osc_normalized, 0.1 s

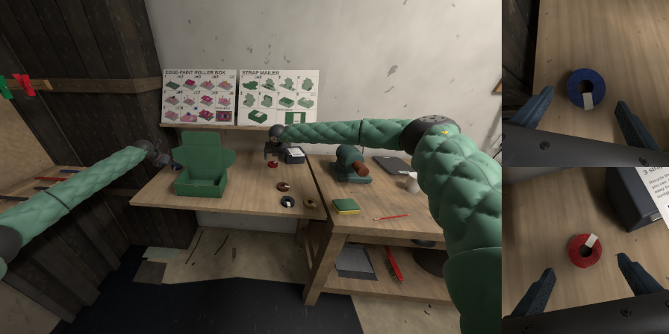R 991 -267 74, 46 -10 -88, -22 -98 0, 86. L 1049 326 40, 57 -30 -77, -47 -88 0, 86. Base. Head -8 31. Camera 155 -12 540, 84 -12 -52, -14 -99 0

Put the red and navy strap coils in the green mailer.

[-0.001, 0.002, 0.002, 0.000, 0.000, 0.000, -0.57, 0.020, -0.004, 0.010, 0.039, 0.081, 0.000, -0.57, 0.000, 0.000, 0.000, 0.000, 0.000]
